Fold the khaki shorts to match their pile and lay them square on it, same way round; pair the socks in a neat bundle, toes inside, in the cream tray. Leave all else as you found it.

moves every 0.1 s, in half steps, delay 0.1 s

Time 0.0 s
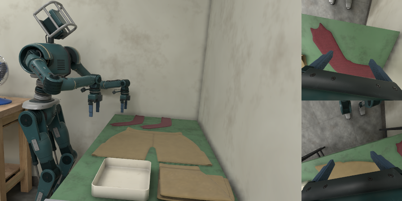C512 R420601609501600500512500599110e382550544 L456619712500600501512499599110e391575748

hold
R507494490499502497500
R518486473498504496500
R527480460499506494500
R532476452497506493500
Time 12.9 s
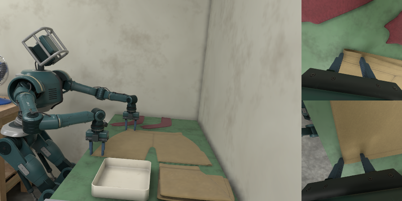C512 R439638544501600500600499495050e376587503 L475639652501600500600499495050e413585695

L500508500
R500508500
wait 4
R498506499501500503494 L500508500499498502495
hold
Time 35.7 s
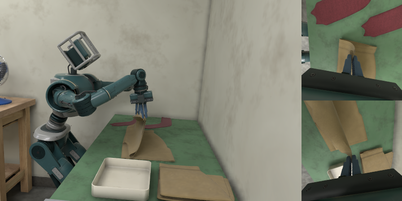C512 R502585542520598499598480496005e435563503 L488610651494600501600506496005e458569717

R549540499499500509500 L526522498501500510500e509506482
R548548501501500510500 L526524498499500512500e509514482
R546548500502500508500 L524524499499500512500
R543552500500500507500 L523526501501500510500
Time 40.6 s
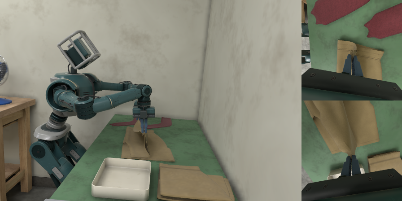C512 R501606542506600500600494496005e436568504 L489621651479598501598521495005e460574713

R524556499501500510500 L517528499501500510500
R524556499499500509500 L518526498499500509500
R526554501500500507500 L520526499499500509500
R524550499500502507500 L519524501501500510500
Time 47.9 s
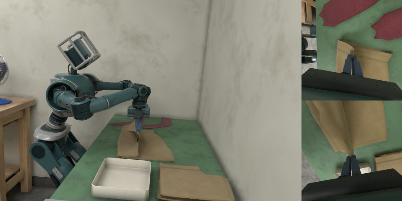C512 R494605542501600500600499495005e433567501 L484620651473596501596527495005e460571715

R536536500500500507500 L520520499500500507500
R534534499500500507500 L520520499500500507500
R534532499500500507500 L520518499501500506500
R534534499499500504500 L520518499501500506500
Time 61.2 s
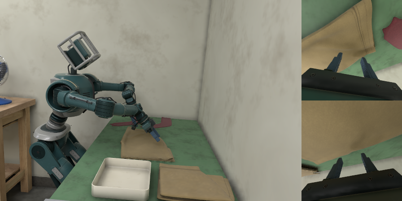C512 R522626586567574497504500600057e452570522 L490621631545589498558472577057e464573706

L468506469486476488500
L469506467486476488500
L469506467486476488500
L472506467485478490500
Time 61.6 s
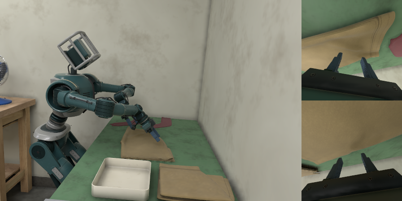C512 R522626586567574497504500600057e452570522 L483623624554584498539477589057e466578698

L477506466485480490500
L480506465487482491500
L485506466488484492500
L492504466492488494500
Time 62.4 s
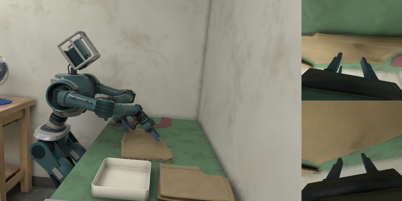C512 R522626586567574497504500600057e452570522 L477625610563578497517490598057e467585682

L499502466493492496500
L501504467492492497500
L502502465492492497500
R500500500 L500502464495494497500
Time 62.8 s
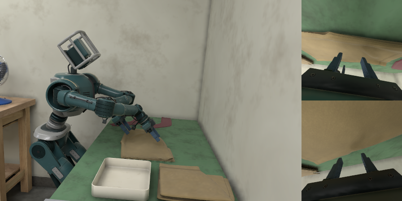C512 R522626586567574497504500600057e452569522 L477625601565576498509495599057e466587672

L500502464495496497500
L502502465496496499500
L505502465496496499500
L505502465
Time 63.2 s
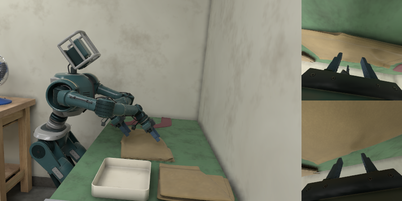C512 R522626586567574497504500600057e452569522 L477626594566575498505498600057e465588666

L505502467498498499500e496494471
L503500481
L500500493
hold
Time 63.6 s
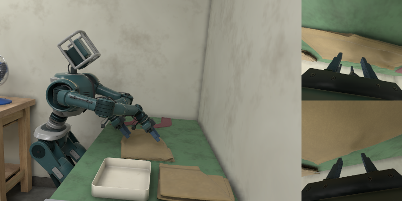C512 R522626586567574497504500600057e452569522 L478626588567574498503500600057e464587660

L500500500
R500502500 L500502500
R500510500 L500510500
R497520501 L500520500500502500500
R496526499 L500530500
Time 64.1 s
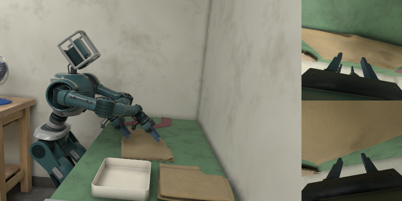C512 R522627586567574497504500600057e452570522 L478628588567574498504500600057e464588661

R496530499 L498534499
R497528501 L498530499
R496522502 L498524499
R497512501498500499500 L499514502
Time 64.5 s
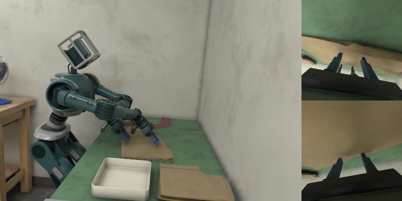C512 R521633586567574497505499600057e452573522 L478634587567574497505500600057e463592661

hold
hold
hold
R502502501 L501502498
R503504499 L503502499
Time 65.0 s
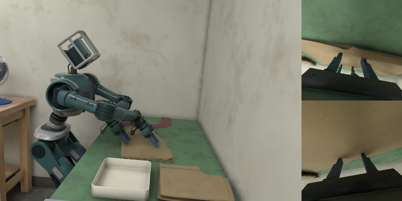C512 R521634586567574497505500600057e452574523 L478635588567574497505500600057e463592661

R504504501 L503504499
R504504501500500500497
R504504501500500500509 L503504499
R504506498 L504504501498500499497
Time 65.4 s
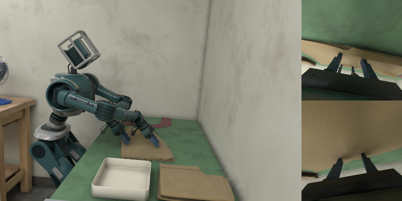C512 R522635586567574497505500600055e452574523 L478636588567574497505500600057e463592661

R504506498 L504504501500500500509
R503506499 L504504501
R503506499 L504504498
R503506499 L503506499
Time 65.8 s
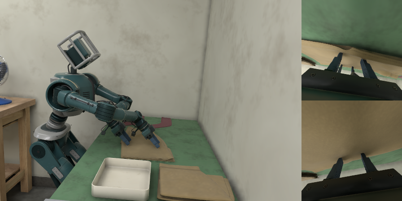C512 R523636586567574497505500600056e452574523 L479637587567574497505500600056e463592661

R503506499499500502494 L503504499500500500494
hold
L504504501
hold
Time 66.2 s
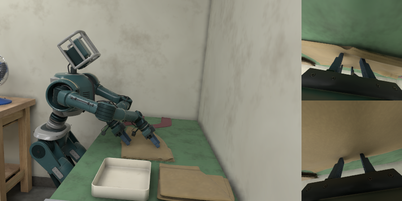C512 R523636586567574497505500600050e452574524 L480637587567574497505500600050e463593661

R503508499500500500494 L504506501500500500494
hold
hold
hold
R501508498501500503493 L503506499499500502493
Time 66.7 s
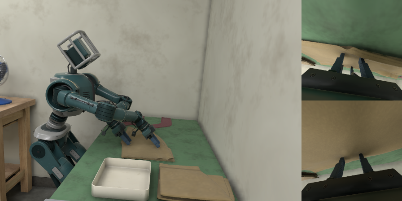C512 R523636586567574497505500600044e452575524 L480637587567574497505500600044e463593661

L503508499
hold
R503510499
R503510499500500500494 L502508501502500501494
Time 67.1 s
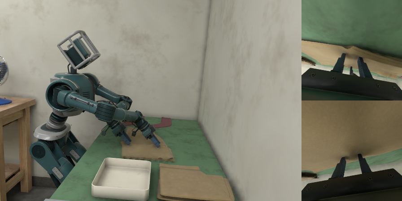C512 R523636586567574497505500600038e453575524 L480637587567574497505500600038e463593662

hold
hold
L503508499
R501510498501500503493 L503508499499500502493
hold
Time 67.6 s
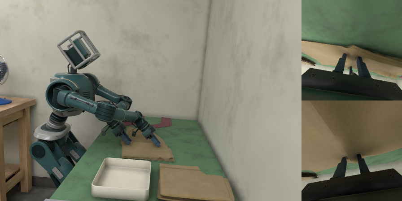C512 R523636586568574497504500600028e452575524 L480637587567574497505500600028e463593661

hold
R501510498499500502500
R501510498499500502493 L503508502502500501493
hold
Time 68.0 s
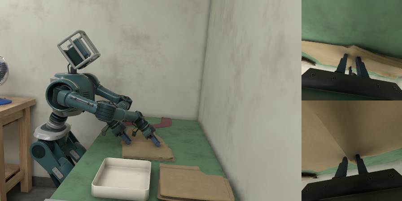C512 R524636586567574497504500600020e453575524 L480637587568574497505500600020e463593661

hold
L502510501
R501512498499500502494 L502510501501500503493
hold
hold
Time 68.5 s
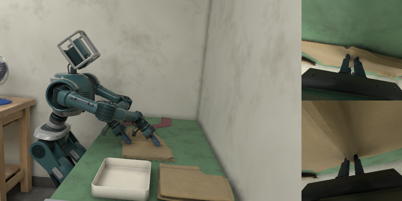C512 R524636586568574497504500600015e453575524 L480637587567574496505501600014e463593662

hold
R499510497501500503494 L502510501502500501494
hold
R501512496
hold
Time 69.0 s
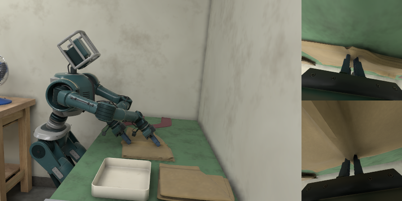C512 R524636586568574498503500600012e453575524 L480637587568573497505500600012e463593661

R501512496499502502494 L502510501501500503494
hold
R501512496499500502495 L501510503501500503495
R501512496499500502495 L501510503501500503495
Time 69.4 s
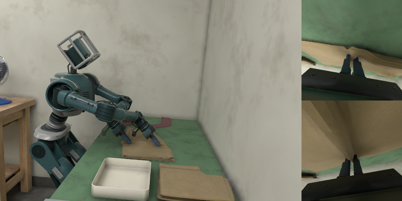C512 R524636586568573498504500600010e453575524 L480637587568574496505501600011e463593661

R502512494498502503495 L502510501502500501495
hold
hold
R501512496
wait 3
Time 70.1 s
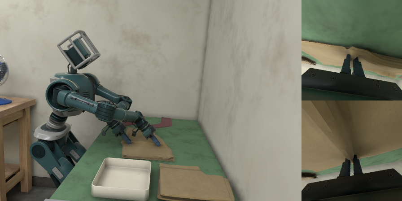C512 R524636586568574497504500600010e453575524 L480637587568573496505501600011e463593661

hold
R502500494501502503500 L503496502502500504500
R502486494502502504500 L502482504503500507500
R502472497 L502472501
R502464501503500499500 L500466500
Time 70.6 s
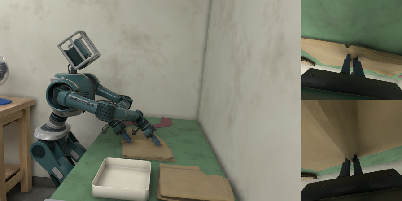C512 R524634585566575497505499600010e452574523 L481635588566575497505500600010e463592662

R502464501503500499500 L500462500
R501464498504500501500 L500464500
R501462498504500501500 L502464501
R503462499506500499500 L502462501
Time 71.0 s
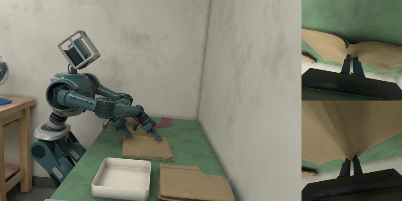C512 R524626585566575500504497600010e452570522 L481627588566575497505500600010e464589662

R502464501506500499500 L502460501e505478496
R502462501506500499500 L500460500e507472497
R503458499506500499500 L502460501e508462498
R503458499507500500500 L503458502e511448502
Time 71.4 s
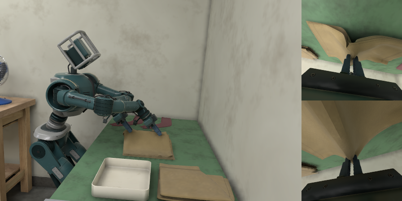C512 R524616586567575503504492600010e450566519 L481617588566575497505500600010e466582661

R504456501510500499500 L503456502e509442501
R506454502510502499500 L503454502e507446504
R508450503510502499500 L505452503e506442509
R507450504513500499500e497492498 L507452504497500501500e504440508
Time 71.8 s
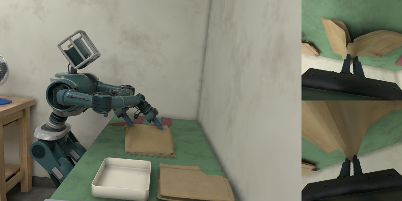C512 R525608586567574507505486599010e449563518 L482608588566575497505500600010e467573662

R508452503514500500500e492488490 L508450503e501440510
R509452504514500500500 L508450503e499446509
R508450506516500498500 L508452506e498456511
R511452505516500498500 L510452507498500499500e498468511
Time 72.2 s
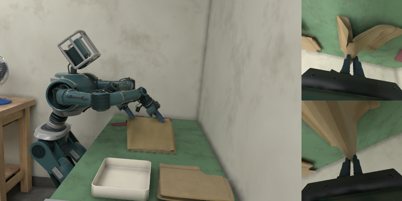C512 R527596587567573517505474596010e447560516 L484596589566575496505501600010e467558664

R511454505516500498500 L510454507e498472513
R513456506516500498500 L512456508497500501500e497468512
R513460506516500498500 L512460508e494460516
R513464506516500498500 L510464507e494464513
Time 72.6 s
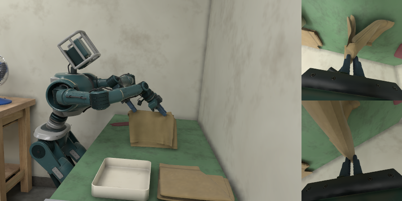C512 R529586588567570525504463593010e447558515 L486586591566575495505503600010e466550667

R508478506 L507478504
hold
hold
hold
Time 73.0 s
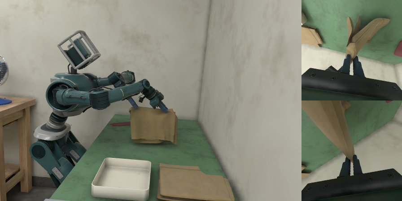C512 R530583589568568528504459591010e447558515 L487583592565575495505503600010e466548668

hold
hold
hold
R500498500
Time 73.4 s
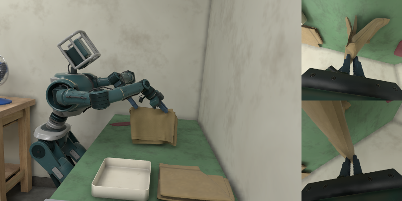C512 R530584589568568528504459591010e447558515 L487583592566575495505503600010e466548668

hold
hold
hold
hold
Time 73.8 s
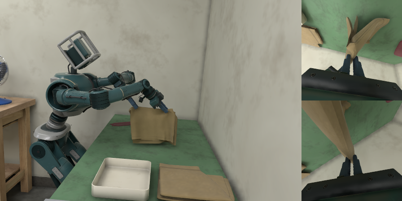C512 R530583589568568528504459591010e447558515 L487584592566575495505503600010e466548668

hold
hold
hold
hold
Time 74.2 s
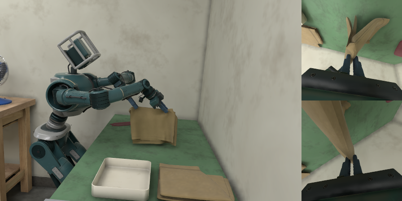C512 R530583589568568528504459591010e447558515 L487584591566575495505503600010e466548668

hold
hold
hold
hold
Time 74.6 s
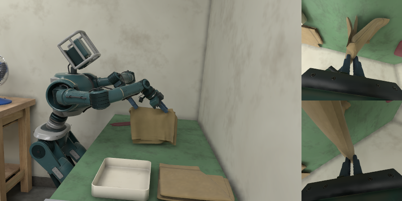C512 R530583589568568528504459591010e447558515 L487584591566575495505503600010e466548668

hold
hold
hold
hold
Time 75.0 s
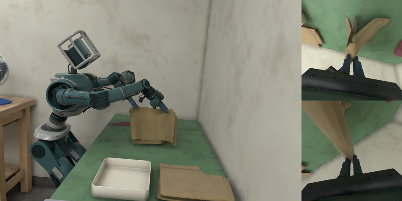C512 R530583589568568528504459591010e447558515 L487584591566575495505503600010e466548668

hold
hold
hold
hold
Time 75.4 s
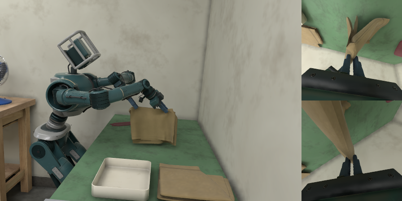C512 R530583589568568528504459591010e447558515 L487584591566575495505503600010e466548668

hold
hold
R506478509507502500500 L506478506499500497500
R514460519514502497500 L514460514498500496500
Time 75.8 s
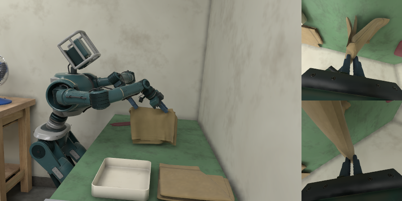C512 R531583589568568528504459591010e447558515 L487583592566575495505503600010e466548668

R524454526517500497500 L523456523
R532462528518500498500 L529462529498500499500
R537466532520502499500 L534466532
R537470534519502501500 L536468536
